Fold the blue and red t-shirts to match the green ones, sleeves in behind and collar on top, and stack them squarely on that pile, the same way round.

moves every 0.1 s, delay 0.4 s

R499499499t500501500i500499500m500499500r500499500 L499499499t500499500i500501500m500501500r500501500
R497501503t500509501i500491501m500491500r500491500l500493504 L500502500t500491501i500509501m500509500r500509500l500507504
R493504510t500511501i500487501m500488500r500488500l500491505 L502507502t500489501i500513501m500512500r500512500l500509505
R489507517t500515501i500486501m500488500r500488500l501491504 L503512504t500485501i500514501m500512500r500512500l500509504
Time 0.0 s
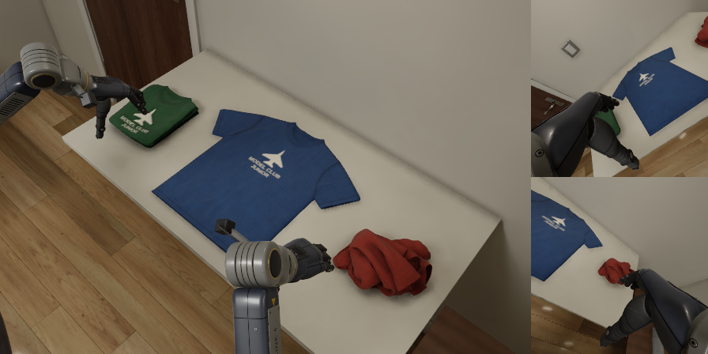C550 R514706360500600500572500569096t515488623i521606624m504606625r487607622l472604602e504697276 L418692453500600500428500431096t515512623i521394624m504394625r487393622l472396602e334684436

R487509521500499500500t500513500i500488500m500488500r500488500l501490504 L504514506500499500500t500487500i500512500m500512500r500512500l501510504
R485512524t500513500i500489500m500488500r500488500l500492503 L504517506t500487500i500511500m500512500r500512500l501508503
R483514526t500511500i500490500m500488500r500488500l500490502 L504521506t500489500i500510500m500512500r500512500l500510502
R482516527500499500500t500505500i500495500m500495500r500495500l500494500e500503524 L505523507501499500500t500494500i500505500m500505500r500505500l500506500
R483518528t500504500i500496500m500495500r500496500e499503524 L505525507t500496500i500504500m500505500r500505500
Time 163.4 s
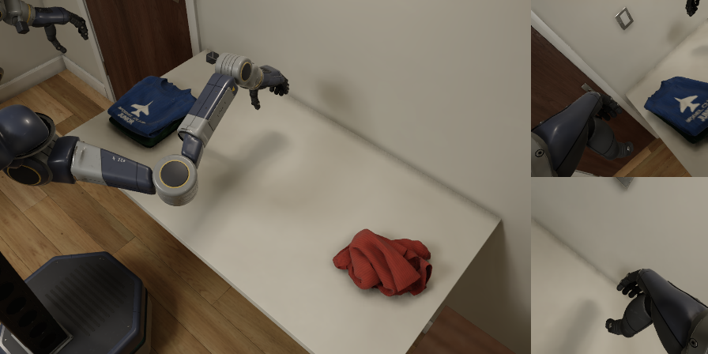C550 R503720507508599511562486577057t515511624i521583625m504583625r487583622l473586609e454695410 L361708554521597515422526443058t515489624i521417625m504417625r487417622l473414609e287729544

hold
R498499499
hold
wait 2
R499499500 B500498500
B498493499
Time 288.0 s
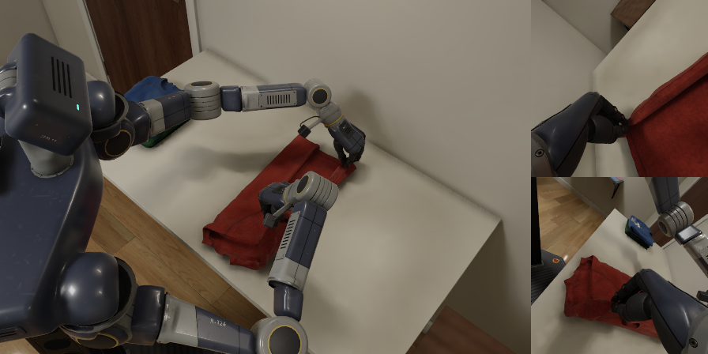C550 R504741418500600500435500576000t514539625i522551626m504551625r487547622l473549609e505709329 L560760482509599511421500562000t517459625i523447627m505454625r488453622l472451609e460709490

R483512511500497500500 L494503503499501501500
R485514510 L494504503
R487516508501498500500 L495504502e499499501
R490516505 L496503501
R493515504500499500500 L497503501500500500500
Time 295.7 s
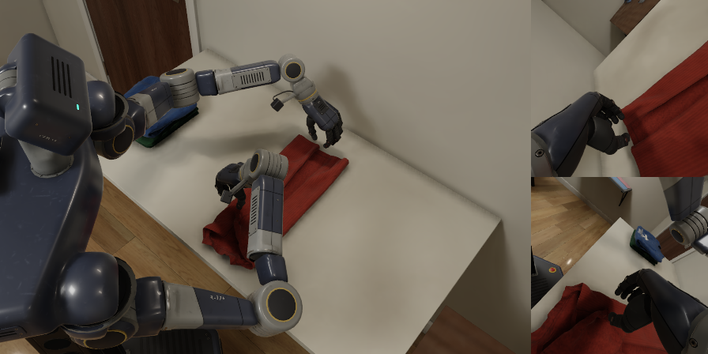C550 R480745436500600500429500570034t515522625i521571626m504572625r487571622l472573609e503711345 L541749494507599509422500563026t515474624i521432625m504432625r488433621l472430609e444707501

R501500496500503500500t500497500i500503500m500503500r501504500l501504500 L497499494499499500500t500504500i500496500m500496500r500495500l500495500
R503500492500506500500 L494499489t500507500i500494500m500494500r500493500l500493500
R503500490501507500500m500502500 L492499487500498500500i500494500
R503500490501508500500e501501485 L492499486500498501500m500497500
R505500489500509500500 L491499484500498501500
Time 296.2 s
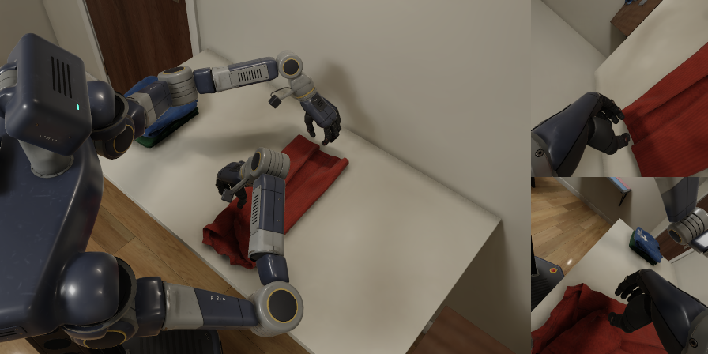C550 R481744436500600500429500570034t515522625i521571626m504572625r487571622l472573609e503711345 L540747493507599508422500563026t515474624i521432625m504432625r488433621l472430609e443707502

R506500487500510500500 L490500482500498500500
R506501486500512500500 L489500480499498500500e490502503
R506501485500513500500 L488499479499497500500
R506501484500513500500 L487498477499497500500
R507500483500514500500 L486499476499497501500
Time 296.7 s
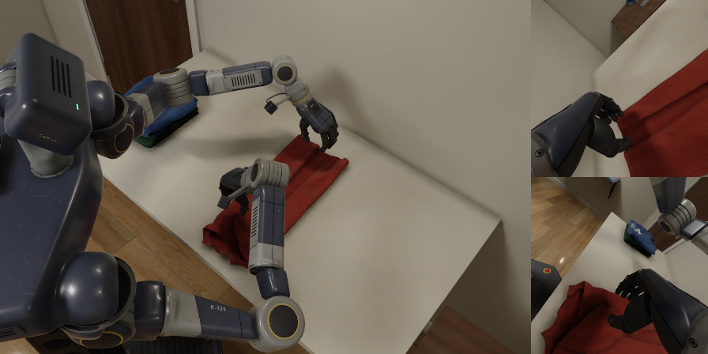C550 R483744431500600500439500580040t515520625i521574626m504574625r488575622l473577609e504712337 L537747487506600508420500560039t515480624i521426625m504426625r488426622l472424609e439709503

R508500483500515500500 L487499476499497501500
R508501483500515500500e496501478 L487499476499497501500
R507501483500514500500 L487499475499497501500
R508501483500514499500 L486499476499497500500
R507501483499514500500 L486499476499497500500
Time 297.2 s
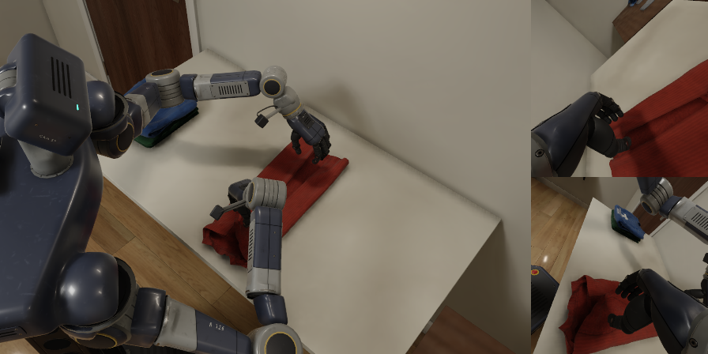C550 R487744423500600501461499592040t515520625i521574626m504574625r488575622l473577609e502715326 L530747475505600506417500556040t515481624i521426625m504426625r488426622l472424609e433711504

R507501483499515500500 L487500475499497501500e498500501
R508501483500515500500 L487500476499497501500
R508501483500514500500 L487499476499497500500
R507501483500514500500 L486499476499497500500
R507500483500514499500 L486499476500497501500
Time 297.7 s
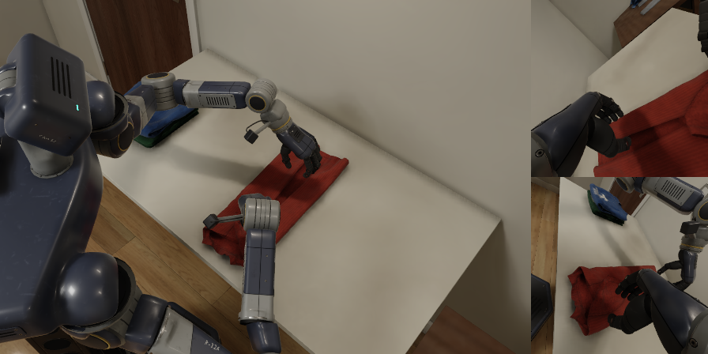C550 R491745414500600500488500599040t515520625i521574626m504574625r488575622l473577609e499717314 L523747462504600505414501551040t515481624i521426625m504426625r488426622l472424609e430713504

R507500483500514500500 L486499476500497501500
R508501483500515500500e492502487 L487500476499497500500
R508501484500515500500e492501487 L487500476499497500500
R507501484500514500500 L486499476499497501500
R507501483499514500500 L486499476499497501500
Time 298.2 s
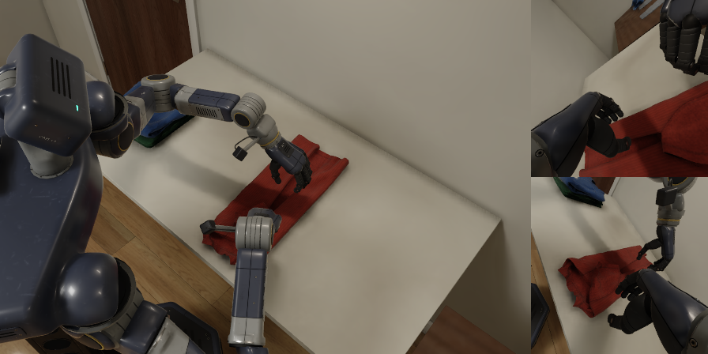C550 R496746405500600500517500599040t515520625i521574626m504574625r488575622l473577609e494719305 L515747449502600504411500546040t515481624i521426625m504426625r488426622l472424609e429714503

R507501483499514500500 L487500476499497501500e510502497
R507501485500514499500 L487500478
R507501486500513499500 L488499479499498500500
R506500487500512500500 L489499480499497500500
R505500487500511500500 L489500482
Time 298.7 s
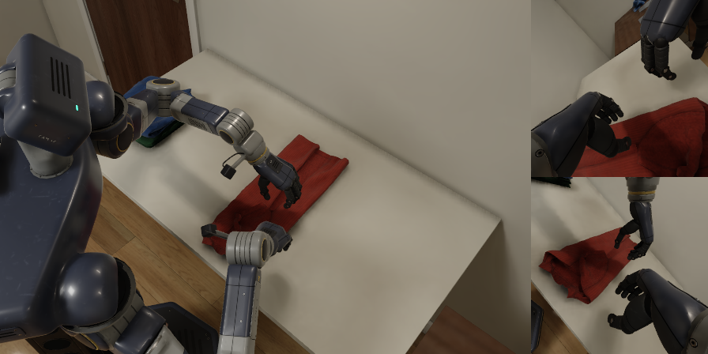C550 R501747395500600500544500590040t515520625i521574626m504574625r488575622l473577609e488721298 L508747436501600502408500540040t515481624i521426625m504426625r488426622l472424609e432717501

R505500489500510500500 L490500484500498501500
R504500490499509500500 L492500486499498501500
R503500492500507500500 L493499488499498500500
R503500493500506500500 L494499490
R501500496 L496500494
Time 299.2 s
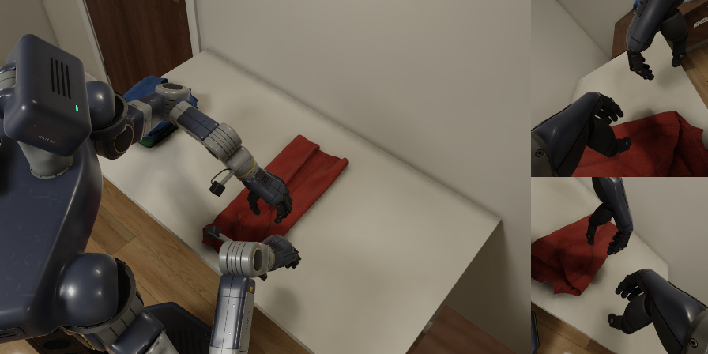C550 R505747388500600501564499576040t515520625i521574626m504574625r488575622l473577609e484724294 L502747425501600501407501536040t515481624i521426625m504426625r488426622l472424609e438719498

hold
R499500500
hold
L499499500
hold
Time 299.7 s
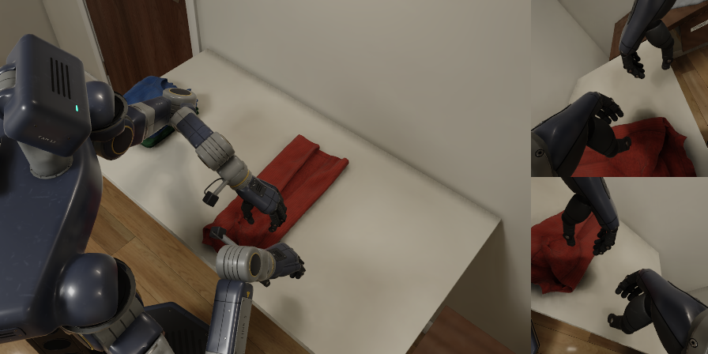C550 R507747384500600500574500568040t515520625i521574626m504574625r488575622l473577609e482725293 L499747419500600500406500533040t515481624i521426625m504426625r488426622l472424609e442720496

hold
R499500500 L499500501
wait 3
B500499503
B498495512
B496489524
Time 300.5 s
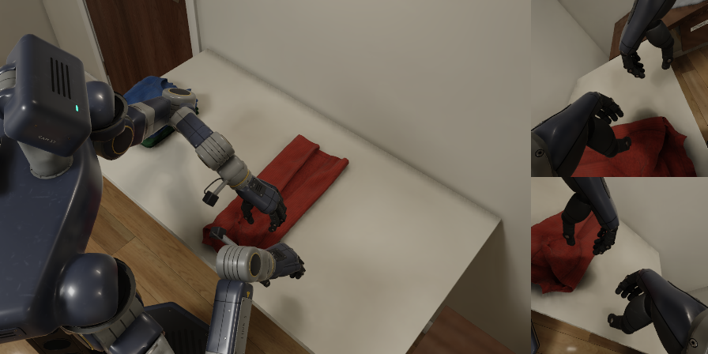C550 R507748384500600500573500568040t515520625i521574626m504574625r488575622l473577609e482725293 L499747419500600500406500533040t515481624i521426625m504426625r488426622l472424609e441720496

R498499499 B495483536
B494478547
B492474557
B491470565
B491468570
B491467573
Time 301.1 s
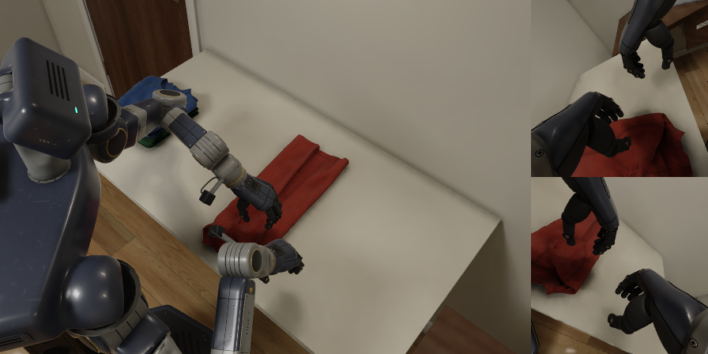C550 R506748387500600500569500573040t515520625i521574626m504574625r488575622l473577609e487725294 L495747421500600500404500527040t515481624i521426625m504426625r488426622l472424609e433720494

B491466574
B491467573
B492469569
B492471563
B493474556
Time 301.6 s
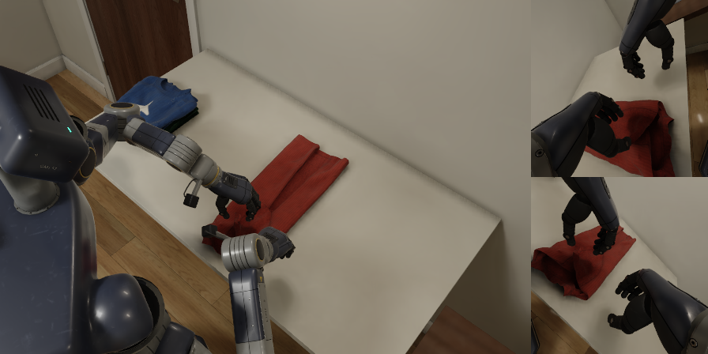C550 R501747394500600500548500588040t515520625i521574626m504574625r488575622l473577609e506725300 L482747425500600500400500502040t515481624i521426625m504426625r488426622l472424609e404720480

B494479547
B495484536
B496489524
B498495511
hold
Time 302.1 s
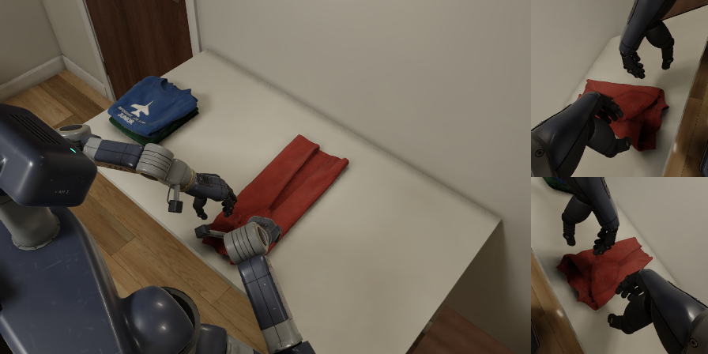C550 R495748401500600500524500597040t515520625i521574626m504574625r488575622l473577609e524725312 L468747426500600500403500476040t515481624i521426625m504426625r488426622l472424609e378720459

hold
R498504502 L498504501 B500500500
R498509502500499500500 L497510501500499500500
R497514502 L497515502500498500500
R498517503500499500500 L497517502
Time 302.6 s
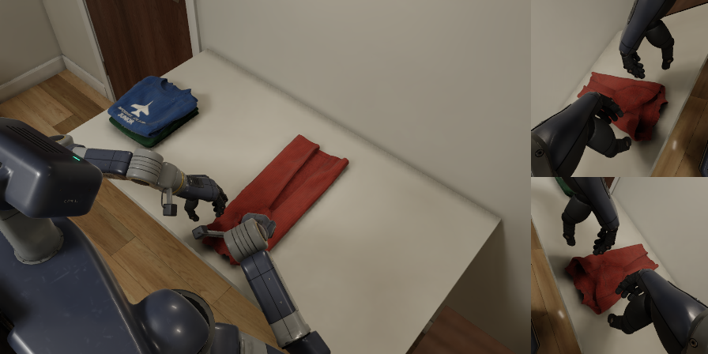C550 R492748403500600500516500599040t515520625i521574626m504574625r488575622l473577609e528725316 L464747426500600500405500469040t515481624i521426625m504426625r488426622l472424609e372720452

R498518503500498500500 L497519502500499500500
R499519502 L498520502500498500500
R499519500 L499520500
R499519499 L500519499e495505495
R499519499 L500519499
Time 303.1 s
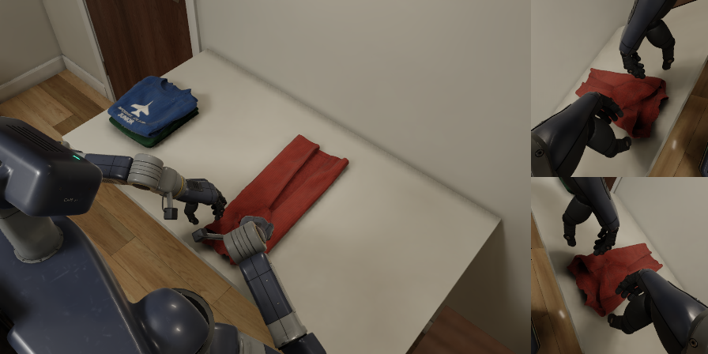C550 R491754405500600500515500599040t515520625i521574626m504574625r488575622l473577609e526728315 L463753427500600500406500467040t515481624i521426625m504426625r488426622l472424609e368724449

R500519500e496504494 L499519499
R500516500 L499516499
R499511499 L499511499
R499506499 L499506499
L499505499
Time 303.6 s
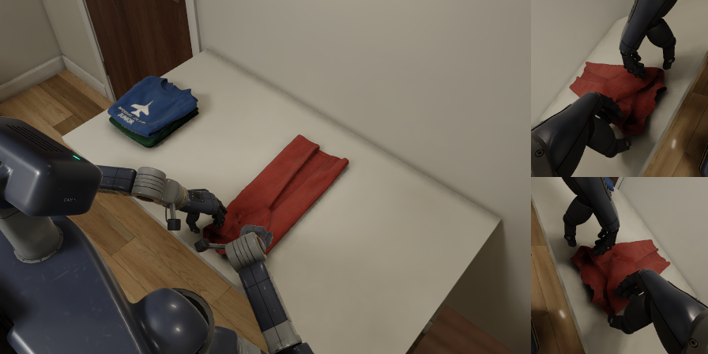C550 R491765405500600500514500599040t515520625i521574626m504574625r488575622l473577609e522733311 L463765428500600500406500465040t515481624i521426625m504426625r488426622l472424609e365728445

hold
Lm501499501
Lm501499502
Rt500504500i500498500m500499501r500497500l500498500 Lt500497500i501501501m500500502r500502500l500502500
R500504499t500506500i500496500m500496501r500494500l500496500 L499504500t500495500i500504500m500503501r500505500l500504500
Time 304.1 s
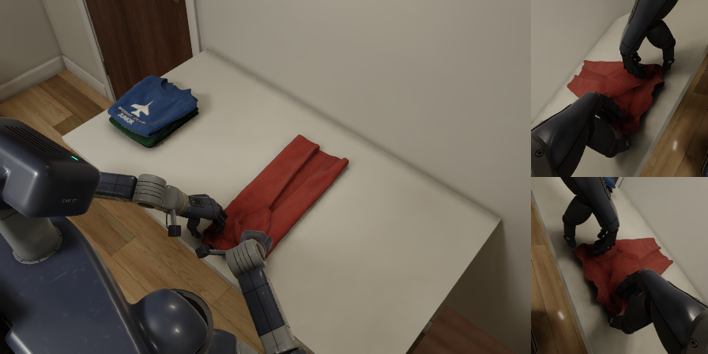C550 R491769406500600501514499599039t515520625i521573625m504574625r488575622l473577609e521734309 L463769428502600500406502465039t515481624i521427625m504427624r488426621l472424609e363730443

R501504500t500506500i500496500l500496500 L500504500t500495500i500504500m500504501l500505500
R501504500t500505500i500496500m500495500r500494500l500496500 L500505501t500495500i500506500m500504500r500505500l500505500
R501504500t500505500i500495500m500495500r500494500l500495500 L499505501t500496500m500504500r500505500l500505500
R502504500t500505500m500495500r500494500 L499505501t500496500i500505500m500504501r500505500l500505500
Rt500505499i500496500m500496500r500494500l500495500 L499505501t500496500i500506500r500505500l500505500
R502504500t500505499i500496500m500496500r500494500l500495500 L499505502t500496500i500506500m500504501r500505500l500506500
R502504500t500504500i500496500m500496500r500494500l500495500 L499505502t500496500i500506500m500504501r500505500l500506500
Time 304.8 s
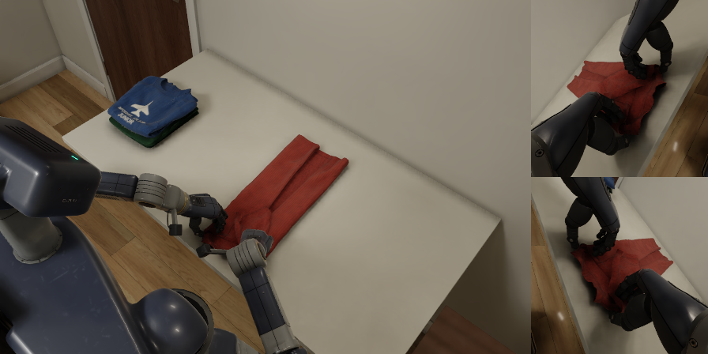C550 R491769406500600501514499599028t515526625i521569625m504569625r488568622l473572609e521734310 L464769428502600500406502465029t515475624i521431625m504431625r488431621l472429609e364730443

R502504500i500496500r500494499l500495500 L499505502t500496500i500507500m500504501r500505500l501506500
R502504500t500503500i500496500m500496500r500494499l500495500 L499505502t500495500i500507500m500504501r500505500l501506500
R502504500t500504500i500496500m500496501r500494500l500495500 L499505502t500495500i499508499m500505500r500505500l500506500
R502504500t500505500l500495500 L499505502t500494500i499504499m500505500r500505500l500506500
R503504500i500496501m500496501r500495500l500495500 L499505502t500494500m500505500r500505500l500506500
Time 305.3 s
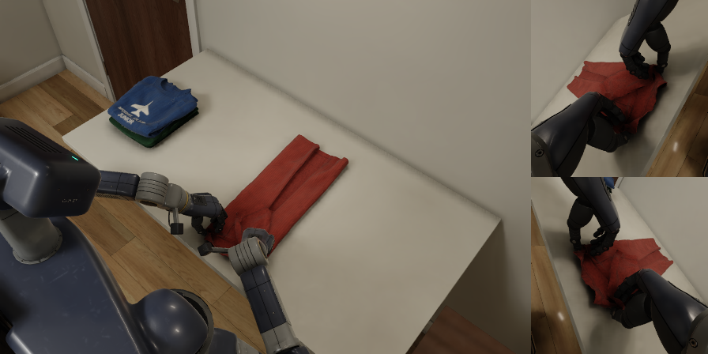C550 R492769407500600501514499599015t515533624i521563625m504563625r488559622l473564609e521734311 L465769429502600500406502466018t515470625i521437626m504436625r488439622l472438609e364729443

R503504500t499505500m500496501r500494500l500495500 L499505503t500493499m500504500r500505500l500506500
R503504500t499506499i500496500m500496500l500495500 L500505503t500492499m500499500r500505500
R503504500t500507500i500494500m500495500l500494500 L500505503t500495499i500501500m500499500r500503500
R503504500t500508499i500494499m500494499l500495500 L500505503t501486495i500506498m500502499r500499500l500497500
R503505500t500503499i500493499m500494500r500499499 L500505504t502474489i499513495m500507498
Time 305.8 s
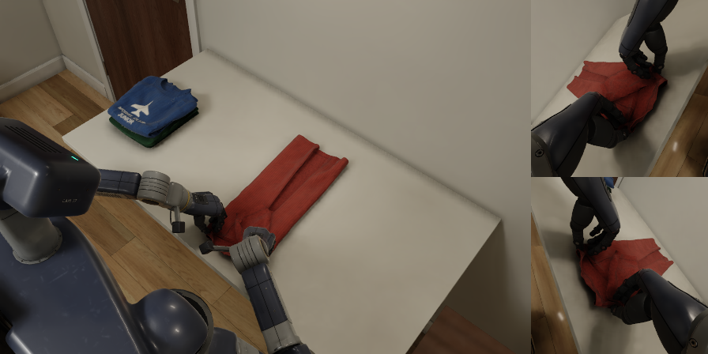C550 R493769408500600501513499599006t516537625i521558626m504558625r488551622l472556609e522733311 L465769430502600500406501466008t515465625i521442626m504442625r488447622l472447610e365729444

R503505500t500508497m500498499 Lt504464481i499519492m500510497
Rt501523492i498489496m500495498 Lm500508497
Rt503536484i498483492m500492495 Lt504468483i497517492
Rt505542479i498480490m501490495 Li492514494r500501500
Rt505541479 Lm501507497
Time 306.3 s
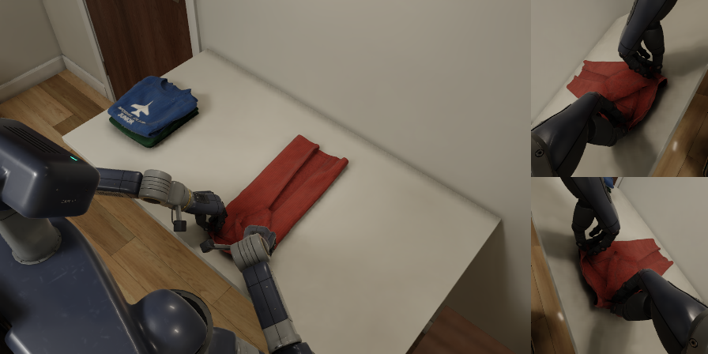C550 R493769409500600501513499599003t515536626i522553626m504554626r488547622l472549609e522733312 L466769430501600500406501466000t515459624i521444625m504445624r488449622l472447610e366729444

R503502499 L500502501i496517493
R503499500i500478490 L500498503i499518492
R503494502 L501494504
R503489502 L502490503
R502486502 L502486502l501501500
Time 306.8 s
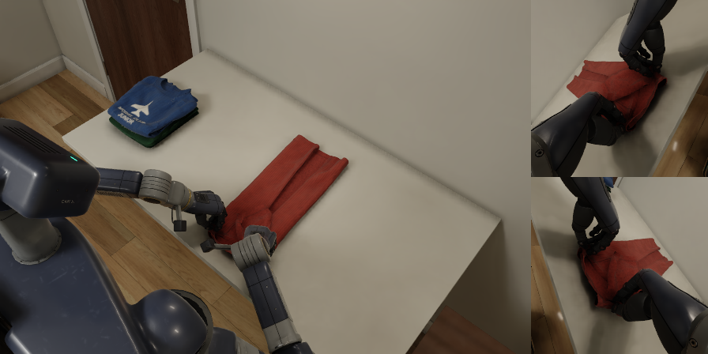C550 R493769409500600501514499599001t515538626i519554626m505555626r488547621l472549609e522733312 L466769430501600499406501466000t513456623i520445625m503444624r488449622l472447610e366729444

R502485502 L501485502
R501487502 L501487502
R501489502 L502489501
R500492501 L501492500m500510495
L500496500
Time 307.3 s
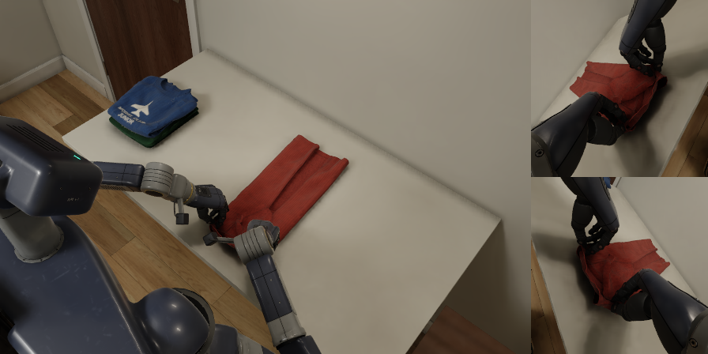C550 R495764410500600500514500599001t515538626i521554626m505555626r488547621l472549609e524731314 L467764433500600500406500465000t515455623i526446625m505443625r488449622l472447610e367727446

hold
hold
hold
hold
L500501500
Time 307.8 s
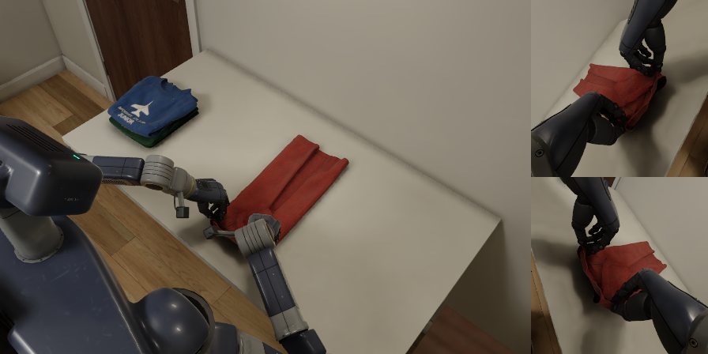C550 R496760411500600500514500599001t515538626i521554626m505555626r488547621l472549609e526729317 L468760433500600500406500465000t514455623i526446625m504444625r488449622l473448610e369725448

hold
hold
L499500499
Le500497502
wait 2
R501496502 L501496501
R503492504e506492506 L503492504
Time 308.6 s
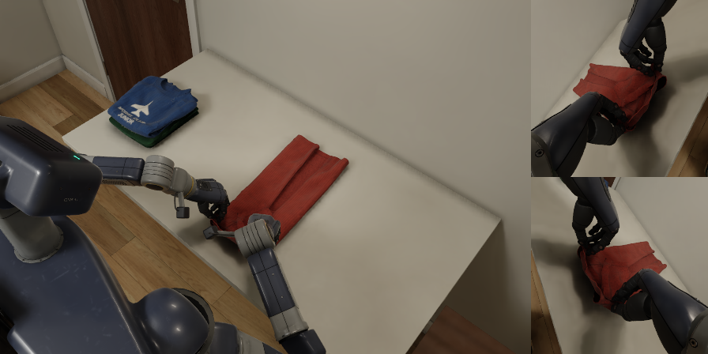C550 R496760411500600500514500599001t515538626i521554626m505555626r488547621l472549609e526729317 L468760434500600500406500465000t514455623i526446625m504444625r488449622l473448610e369725448

R504490505 L504490505
R505489506 L505488506
R506487508 L506487508
R507487509 L507487509
R508487510 L508487511
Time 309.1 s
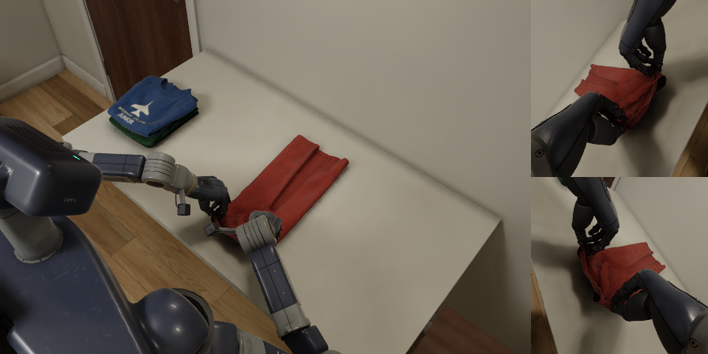C550 R497758413500600500514500599001t515538626i521554626m505555626r488547621l472549609e527728318 L469758435500600500406500465000t514455623i526446625m504444625r488449622l473448610e370724449

R510487511 L509487512
R511489513 L510489513
R511490514 L511491514
R511491515 L512491515e510489506
R512491516 L513491515e509488507
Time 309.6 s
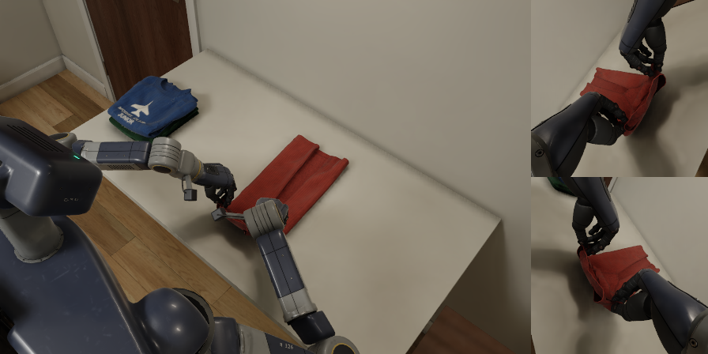C550 R501751418500600500514500599001t515538626i521554626m505555626r488547621l472549609e530723323 L473751440500600499406500465000t514455623i526446625m504444625r488449622l473448610e374720453

R513492516 L513492516
R513493516e503490512 L513493517
R514494517e503489511 L513494517
R514496517 L513496517
R513497516 L513497517
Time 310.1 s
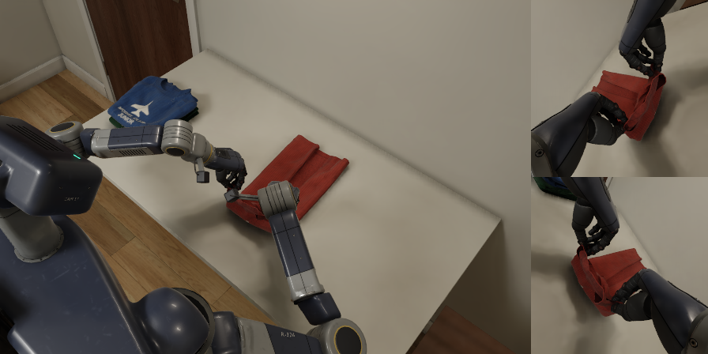C550 R508746427500600500514500599001t515538626i521554626m505555626r488547621l472549609e532717331 L481746450500600499406500465000t514455623i526446625m504444625r488449622l473448610e381713456

R513498517 L513498517
R513499517 L513499516
R513500516 L513499516
R513499516 L513499516
R513499516501500499500 L513499517
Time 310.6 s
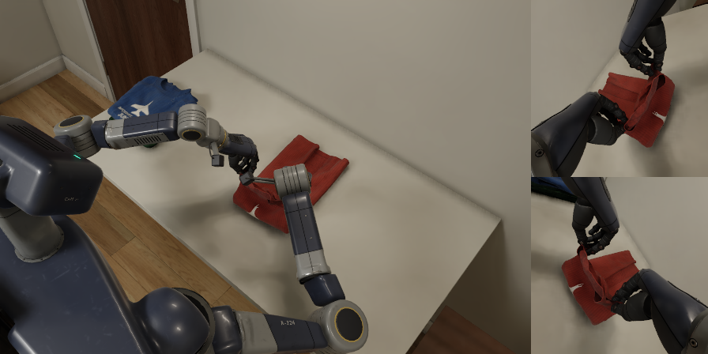C550 R516744436500600500514500599001t515538626i521554626m505555626r488547621l472549609e532713337 L488744459500600499406500465000t514455623i526446625m504444625r488449622l473448610e386711458

R513499516 L513499517e513493501
R513499516 L512500515e513492501
R512499515 L511499515
R510499513 L510499513
R509499511 L509499511
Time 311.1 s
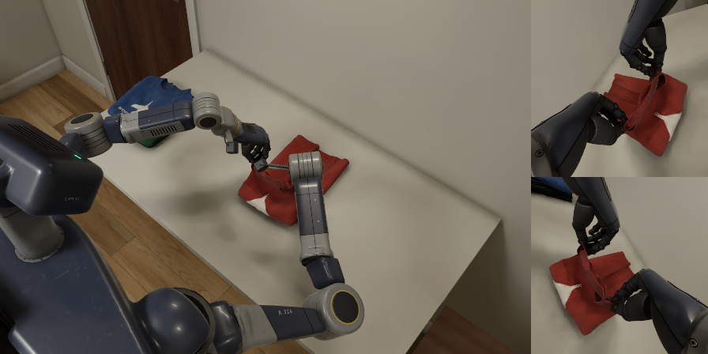C550 R523744446500600500514500599001t515538626i521554626m505555626r488547621l472549609e531711344 L496744468500600499406500465000t514455623i526446625m504444625r488449622l473448610e393709458

R508499510e497493512 L508499510
R507499509e497494510 L507499509
R505499507e497495509 L505499507
R503499503 L503499503
hold
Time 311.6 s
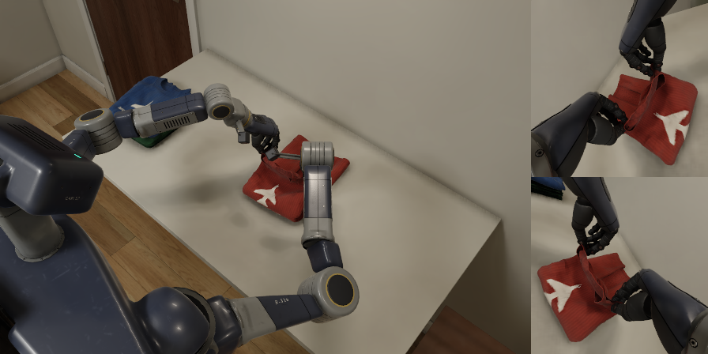C550 R530744454500600500514500599001t515538626i521554626m505555626r488547621l472549609e529708351 L502744476500600499406500465000t514455623i526446625m504444625r488449622l473448610e400706458

hold
hold
hold
hold
B502500500
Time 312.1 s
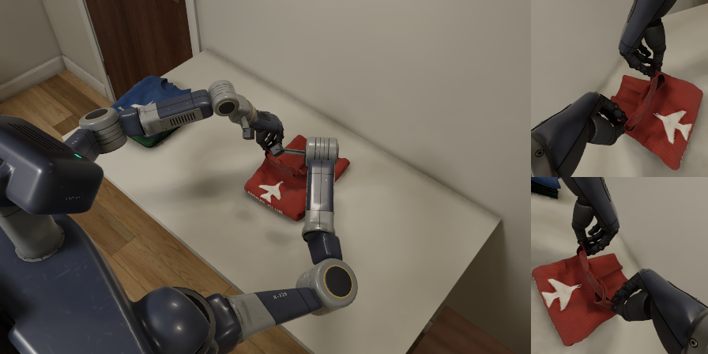C550 R532744457500600500514500599001t515538626i521554626m505555626r488547621l472549609e528706354 L504744479500600499406500465000t514455623i526446625m504444625r488449622l473448610e403705457

B511500500
B523501500
B533501500
B539501500
B540501500
B536501500
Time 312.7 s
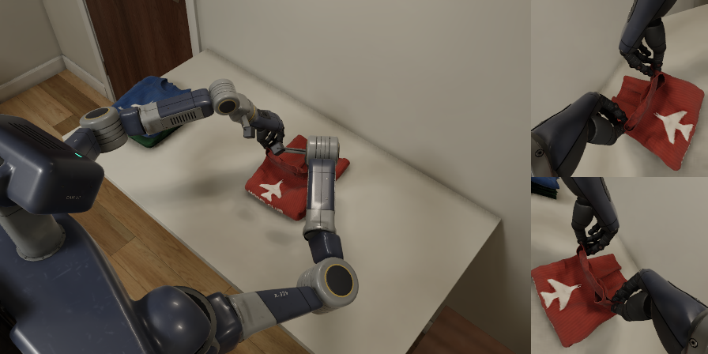C550 R533743458501600501514499599001t515538626i521554626m505555626r488547621l472549609e530706355 L505743481501600500406500465000t514455623i526446625m504444625r488449622l473448610e404705459

B527501500
B515501500
hold
hold
hold
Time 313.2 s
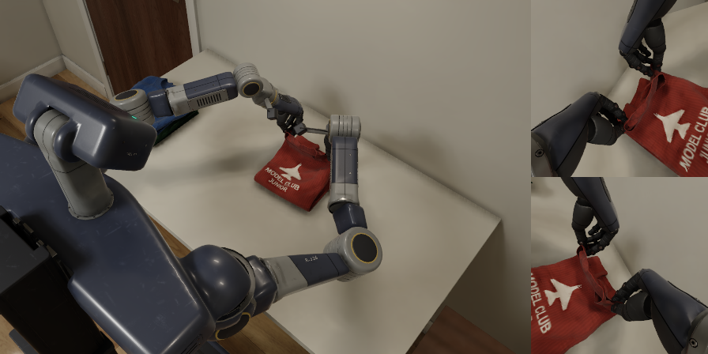C550 R547744476500600500514500599001t515538626i521554626m505555626r488547621l472549609e542706371 L519745498500600499406500465000t514455623i526446625m504444625r488449622l473448610e417705474

hold
hold
R500501501
hold
hold
